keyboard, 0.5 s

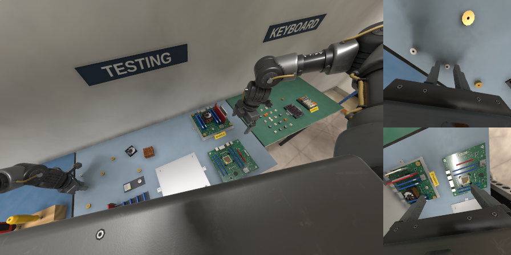R 252 541 382, 0 100 0, 33 0 -94, 110. L -613 786 116, 0 100 0, 81 0 -59, 32. Base. Camera 813, 0 84 55, 100 0 0

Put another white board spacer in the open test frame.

L> f8
